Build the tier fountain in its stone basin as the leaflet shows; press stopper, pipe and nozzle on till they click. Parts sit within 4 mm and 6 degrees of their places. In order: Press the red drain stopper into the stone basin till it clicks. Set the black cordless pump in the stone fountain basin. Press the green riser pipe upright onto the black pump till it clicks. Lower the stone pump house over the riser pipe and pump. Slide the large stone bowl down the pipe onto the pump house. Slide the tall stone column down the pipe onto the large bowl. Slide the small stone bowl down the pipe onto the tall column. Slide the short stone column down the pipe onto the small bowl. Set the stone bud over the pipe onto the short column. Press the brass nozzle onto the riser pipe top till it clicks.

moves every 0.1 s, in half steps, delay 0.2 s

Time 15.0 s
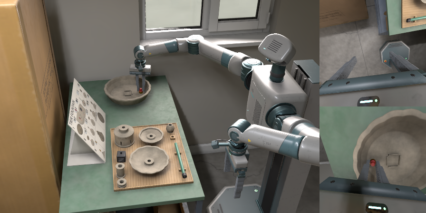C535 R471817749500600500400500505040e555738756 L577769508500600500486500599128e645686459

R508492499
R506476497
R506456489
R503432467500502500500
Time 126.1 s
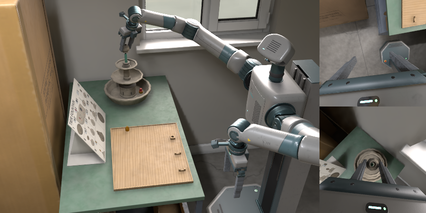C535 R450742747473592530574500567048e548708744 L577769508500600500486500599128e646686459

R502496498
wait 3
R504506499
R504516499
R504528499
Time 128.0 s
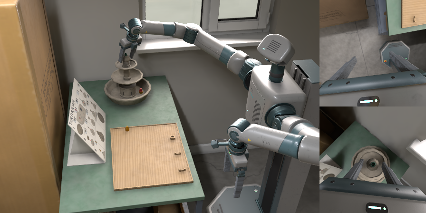C535 R450759747473591530574500567072e549716748 L577769508500600500486500599128e646686459

R509482492
R513464482
R521450456e501470492
R526452427498504500500e493470485
R527476394496510499500
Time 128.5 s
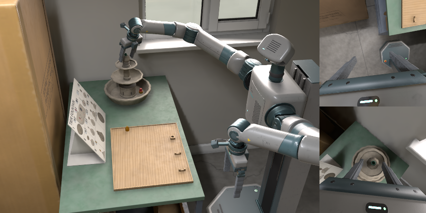C535 R451756745473591530574500567072e549716748 L577769508500600500486500599128e646686459

R523504372493514497500
R518534361491518493500
R515554358489522494472
R513566360489524494500
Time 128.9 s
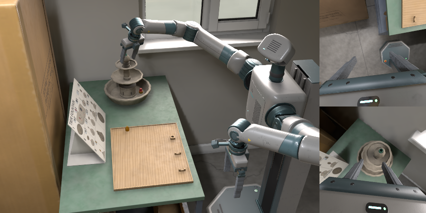C535 R455754726475592529578501563072e546712744 L577769508500600500486500599128e646686459

R512574362489524494500
R510578365489524494500
R508582367487524492500e448526432
R509586369487524494500e448532430
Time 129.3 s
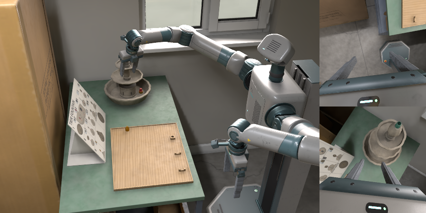C535 R457765705482595527585502552044e538716735 L577769508500600500486500599128e646686459

R507588371487524494500e449536427
R507592373487522494500e451544427
R506594375487522494500
R504598380487522494500
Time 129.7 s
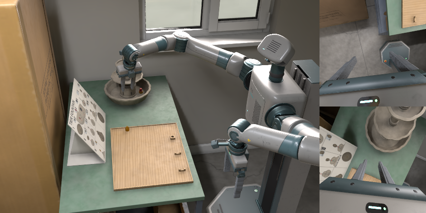C535 R457779684488597522592502540044e530721724 L577769508500600500486500599128e646686459

R505598382487524494500
R503596394489522496500
R505590408489518496500
R503578431491514497500
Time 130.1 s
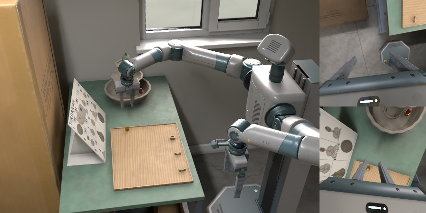C535 R458795665494598517596501528044e524729712 L577769507500600500486500599128e646686459

R504564449
R503550469496506499500
R503538481
R501530492
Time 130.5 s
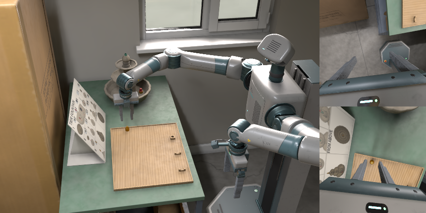C535 R458806655497599514597500522044e521735706 L577769507500600500486500599128e646686459

R501522496
R502514500
R502510500
hold
